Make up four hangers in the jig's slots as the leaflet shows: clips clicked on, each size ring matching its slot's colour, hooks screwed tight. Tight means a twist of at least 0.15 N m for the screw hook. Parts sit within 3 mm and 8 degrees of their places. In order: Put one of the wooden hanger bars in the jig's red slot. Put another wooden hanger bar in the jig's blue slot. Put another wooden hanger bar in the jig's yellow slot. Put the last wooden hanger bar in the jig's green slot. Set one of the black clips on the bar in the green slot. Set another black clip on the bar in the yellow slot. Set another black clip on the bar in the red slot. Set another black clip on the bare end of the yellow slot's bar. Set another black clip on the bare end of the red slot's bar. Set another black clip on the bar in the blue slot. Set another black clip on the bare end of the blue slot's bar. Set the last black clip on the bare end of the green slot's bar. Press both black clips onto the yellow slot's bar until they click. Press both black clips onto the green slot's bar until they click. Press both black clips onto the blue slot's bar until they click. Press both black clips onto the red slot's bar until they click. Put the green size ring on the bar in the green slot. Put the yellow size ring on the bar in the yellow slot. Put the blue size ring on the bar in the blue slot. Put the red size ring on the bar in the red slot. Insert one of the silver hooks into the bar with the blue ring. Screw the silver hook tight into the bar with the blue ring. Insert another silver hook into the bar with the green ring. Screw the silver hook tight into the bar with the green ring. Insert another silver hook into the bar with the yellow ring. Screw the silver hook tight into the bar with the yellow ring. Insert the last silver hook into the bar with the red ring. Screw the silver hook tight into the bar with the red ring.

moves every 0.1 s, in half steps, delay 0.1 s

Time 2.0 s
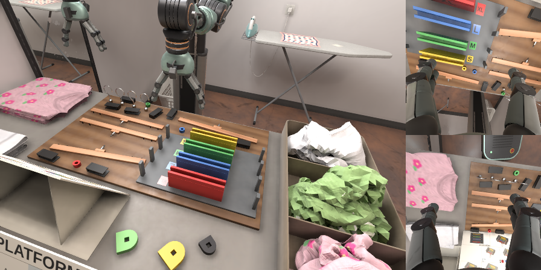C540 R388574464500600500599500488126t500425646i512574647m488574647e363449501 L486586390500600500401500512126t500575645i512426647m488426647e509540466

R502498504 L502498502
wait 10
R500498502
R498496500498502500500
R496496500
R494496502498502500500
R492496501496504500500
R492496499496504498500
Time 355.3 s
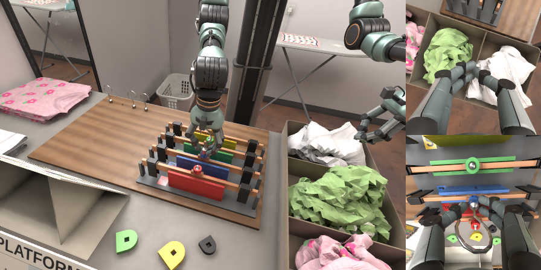C540 R507609363500600500598500482019t500481645i512517646m488517646e511541443 L614588361458591501503501600000t500506644i512497646m488497646e638542440

R498482504500392500500
R498470506500412500500
R499458508500448500500
R499454508500478500500
R498454506500502500500
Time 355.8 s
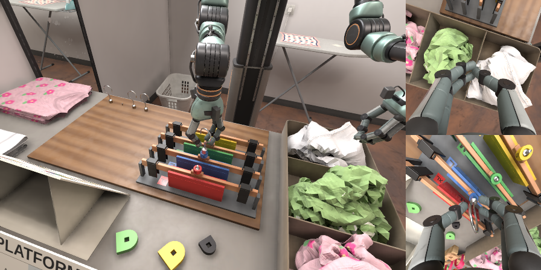C540 R507601364500600500584500555019t500481645i512517646m488517646e510542444 L614588361458591501503500600000t500506644i512497646m488497646e638542440

R502466504500542500500
R504484504500586500500
R506496504500610500500
R506498502500612500500
R506498502500612500500
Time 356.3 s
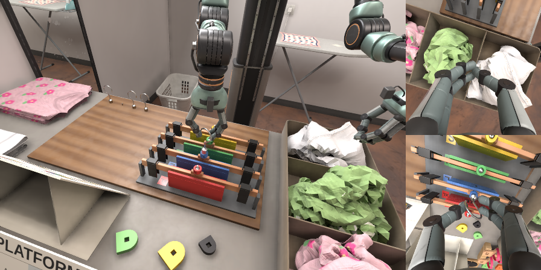C540 R508596365500600500600500494019t500481645i512517646m488517646e511543445 L614588361458591501503500600000t500506644i512497646m488497646e638542440

R504498500500616500500
R504498500500618500500
R504498498500616500500t500501500
R504498498500616500500
R502498498498616500500
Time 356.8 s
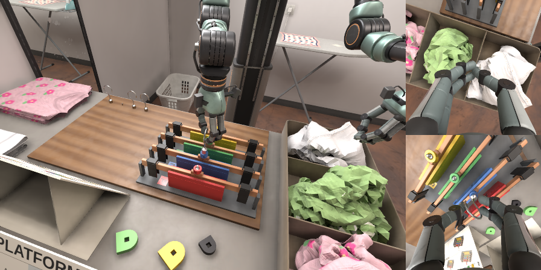C540 R509596364500600501531501405019t500481645i512517646m488518647e512542443 L614588361458591501503501600000t500506644i512497646m488497646e638542440

R500498496498618500500
R500498496500616500500
R498498498500614500500
R496498498500612500500
R496498498500592500500
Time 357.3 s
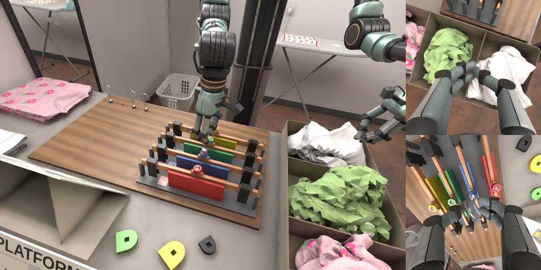C540 R509596362500600500438500422019t500481645i512517646m488518647e512541442 L614588361458591501503501600000t500506644i512497646m488497646e638542440

R498498500500564500500t500501500m500499500
R498498502498536500500t500502500m500498500
Rm500497500
Rt500503500m500496499
hold
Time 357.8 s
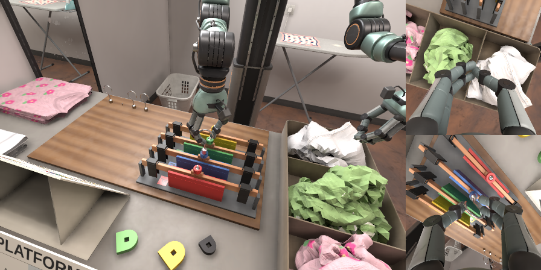C540 R508596362500600500412500452021t500480646i512517646m488520647e511541442 L614588361458591501503501600000t500506644i512497646m488497646e638542440

Rm500495499
Rt500504499
hold
R498500502m500495498
Rt500504498m500494498
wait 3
R500500506500462500500t500500498i500504500m500499498
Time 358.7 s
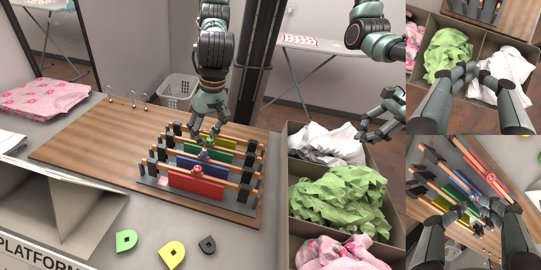C540 R508596362500600500412500452020t500481646i512517646m488518647e511540442 L614588361458591501503501600000t500506644i512497646m488497646e638542440

R503498508500422500500t500499498
R502498506500406500500t500498499m500501499
R502494506500410500500t500497501i500502500m500504501
R502482504500444500500t500497501m500504501
R502468502500480500500t500497501i500501500m500504501
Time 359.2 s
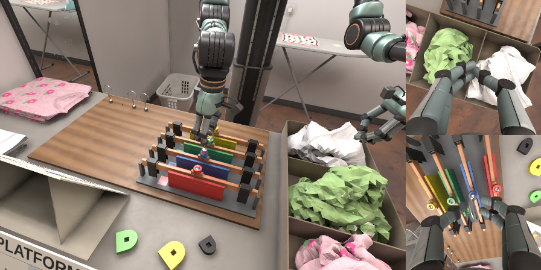C540 R509596363500600500457500410023t500480644i512521646m488518645e511541443 L614588361458591501503501600000t500506644i512497646m488497646e638542440

R500448502
R500430502
R498426500
R494432498498498500500
R480452504498496500500
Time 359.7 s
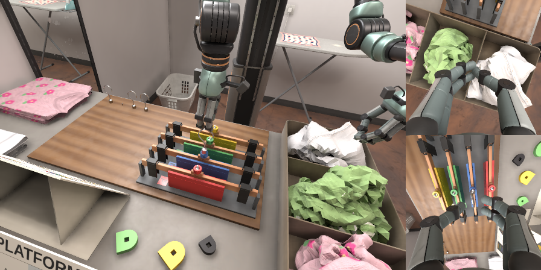C540 R509581362500600500466500406028t500477645i512522647m488522646e511540441 L614588361458591501503501600000t500506644i512497646m488497646e638542440

R467474509498494498500
R453504518500490498500
R440528527502486498500
R430546534502484498500
R423558542502482498500
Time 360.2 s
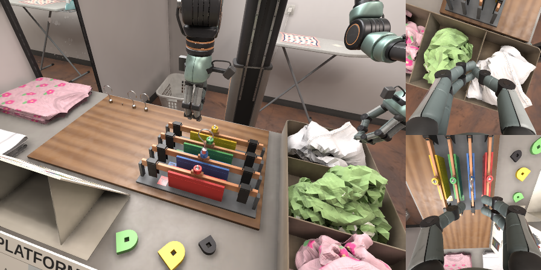C540 R499578365501600499473499404028t500477645i512522647m488522646e503541443 L614588361458591501503501600000t500506644i512497646m488497646e638542440

R422560548502482498500
R420562551502484498500
R420558555502484498500
R420552557502484498500
R419546561500484498500
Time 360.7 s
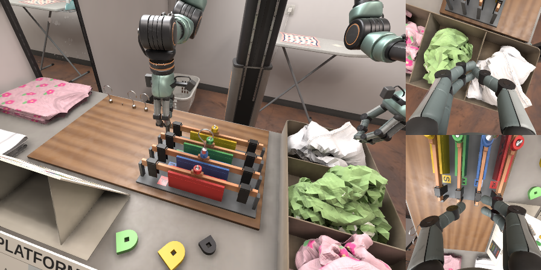C540 R477595378503600501489502401028t500477645i512522647m488522646e486544456 L614588361458591501503501600000t500506644i512497646m488497646e638542440

R419540563500484500500
R415534565500484500500
R413528567500484500500
R413522567498484502500
R413516567498484502500
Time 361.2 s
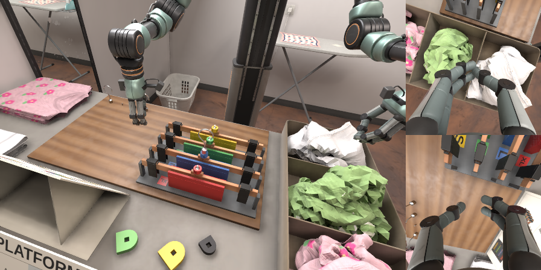C540 R454606394504600502505502400028t500477645i512522647m488522646e469542471 L614588361458591501503501600000t500506644i512497646m488497646e638542440

R417508565498484502500
R421502561498484502500
R434496549498486504500
R449492538498490504500
R466492527498492502500
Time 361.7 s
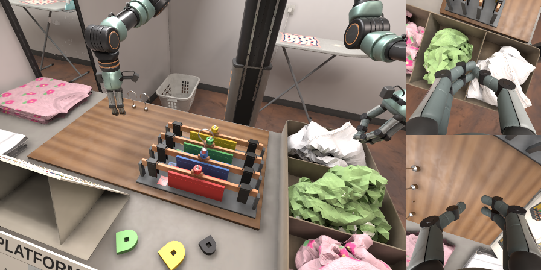C540 R431609411501600501520501402028t500477645i512522647m488522646e455533484 L614588361458591501503501600000t500506644i512497646m488497646e638541440

R479494518
R491496509500498502500
R498496504
hold
hold
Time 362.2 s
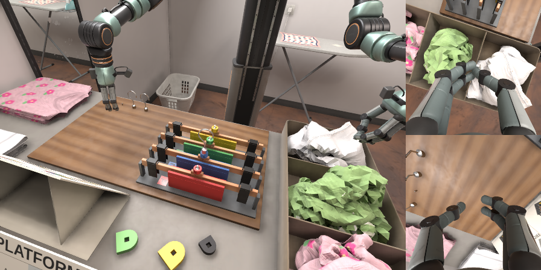C540 R425608414500600501524501403028t500477645i512522647m488522646e452529487 L614588361458591501503501600000t500506644i512497646m488497646e638541440

hold
hold
R504496502
R506496502
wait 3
B499503496
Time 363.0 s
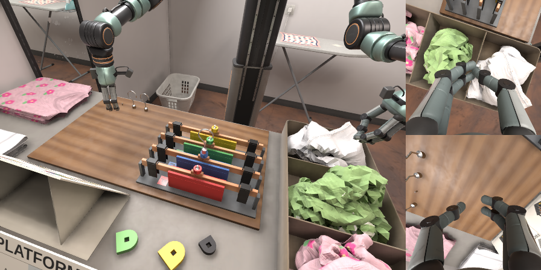C540 R426608414500600501524501403028t500477645i512522647m488522646e452530487 L614588361458591501503501600000t500506644i512497646m488497646e638541440

B495511482
B491521464
B488530449
B487535442
B487535442
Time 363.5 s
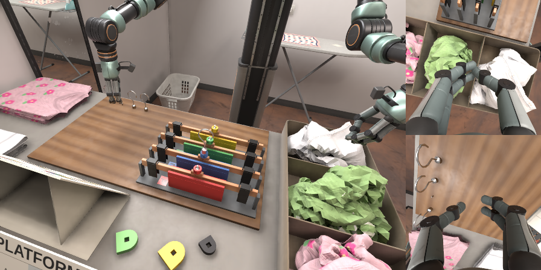C540 R425608436500600501512501401028t500477645i512522647m488522646e462529510 L606588360459591506515501599000t500506644i512497646m488497646e640542436

B488530449
B491522462
B496511480
hold
hold
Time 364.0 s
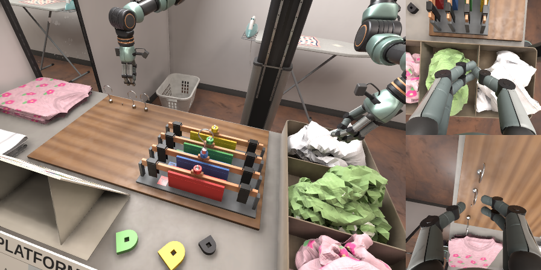C540 R430607462499600501498501400028t500477645i512522647m488522646e474530525 L599588361459591511528501596000t500506644i512497646m488497646e641541431

hold
hold
R506492505500500500500
hold
hold
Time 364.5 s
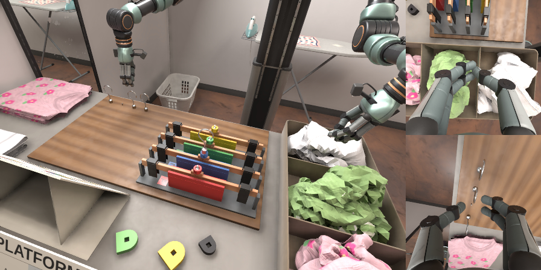C540 R429607462500600501498501400028t500477645i512522647m488522646e473529525 L597588361460591511528501596000t500506644i512497646m488497646e641542432

hold
hold
R498512500
R496524500498500500500
R496526500
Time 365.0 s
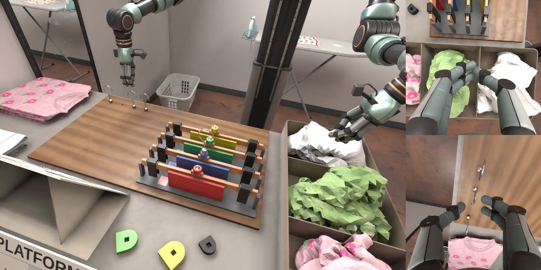C540 R429609461500600501498501400028t500477645i512522647m488522646e474530524 L597588361460591511528501596000t500506644i512497646m488497646e641541432

R498522500
R500512500
hold
hold
hold
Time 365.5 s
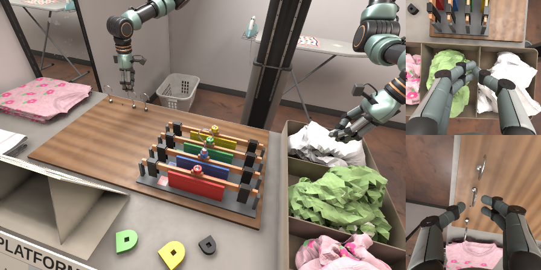C540 R427614461500600500498500400028t500477645i512522647m488522646e475533521 L597588361460591511528500596000t500506644i512497646m488497646e641541432

R502496502500498500500
R502498502
R504512502
R506528502498500500500
R504548502
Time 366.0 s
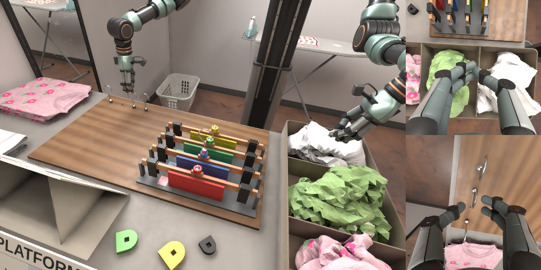C540 R428616461501600500499500400028t500477645i512522647m488522646e476533520 L597588361460591511528501596000t500506644i512497646m488497646e641541432

R502564502
R504564502
R504558502
R502544502
R502532502t500503500i500496500m500497500
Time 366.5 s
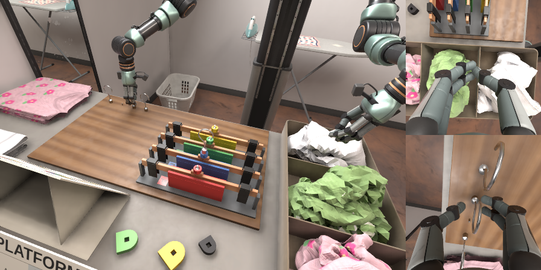C540 R428633461501600499499499400028t500477645i512522647m488522646e481538510 L597588361460591511528501596000t500506644i512497646m488497646e641541432

R502518502t500504500i500495500m500496500
R502510502i500495500m500496500
R502502502t500504500i500495500m500496500
Rt500504500i500495500m500496500
Rt500504500i500495500m500496500
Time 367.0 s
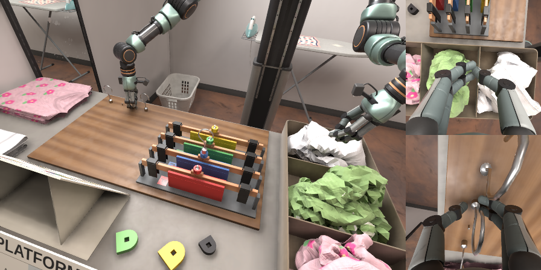C540 R428637461501600499499499400018t500482645i512516647m488517646e482538504 L597588361460591511528501596000t500506644i512497646m488497646e641542432

Rt500504500i500495500m500496500
Rt500504500i500496500m500496500
Rt500504501i500499500m500496501
R502498502t500501500i500498499m500499500
Rt500504498i500495498m500496498
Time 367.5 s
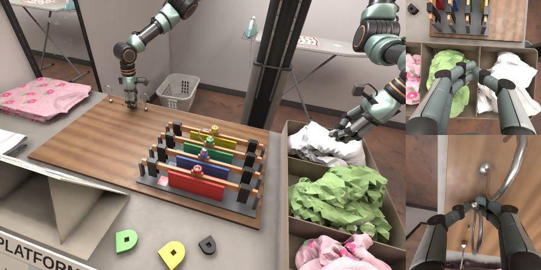C540 R428637461501600499499499400009t500487646i512512647m488513647e482538504 L597588361460591511528500596000t500506644i512497646m488497646e641541432

R502492502t500508496i500492497m500494497
R502482502m500494497
R500464502t500508496i500492497m500493497
R500444502t500509496
R502422504t500510496i500491497m500492497
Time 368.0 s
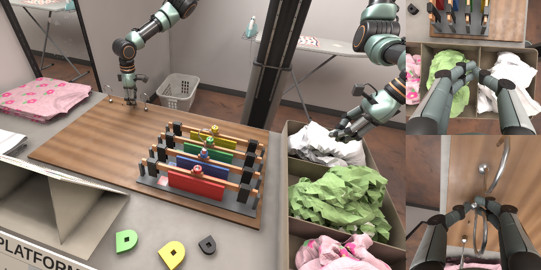C540 R428632461500600499499499400006t500488644i512510646m488512646e481538508 L597588361460591511528500596000t500506644i512497646m488497646e641541432

R504402504t500511496m500491497
R504398500t500512495i500489496m500490496
R505408494i500489495
R513430483498504498500
R526452472500506498500
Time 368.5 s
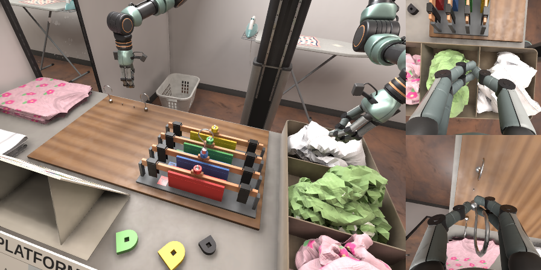C540 R429607459500600499498499400005t500489645i512509646m488511646e473530524 L597588361460591511528500596000t500506644i512497646m488497646e641541432

R543478456500508496500
R557502439500510496500
R570516426500510496500i500490496
R578522417502508496500
R579518415502506498500
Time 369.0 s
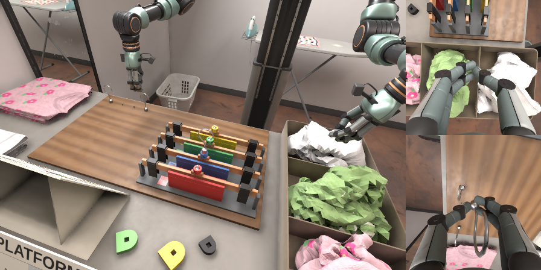C540 R442607445503600499490499400005t500489645i512509646m488511646e479537516 L597588361460591511528501596000t500506644i512497646m488497646e641541432

R581510413500506498500
R581500415500504498500
R584492417502502498500
R584486419
R582480419
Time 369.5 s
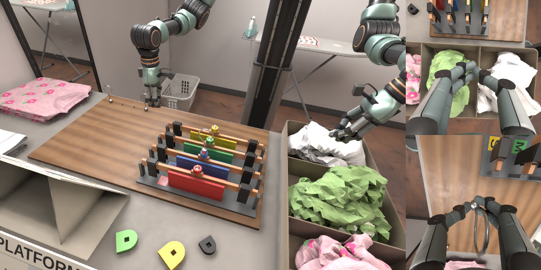C540 R465609420506600500486501401005t500489645i512509646m488511646e495545494 L597588361460591511528501596000t500506644i512497646m488497646e641542432

R584472421
R586466423500500502500
R584460427
R585456431500498502500
R583454433500498504500
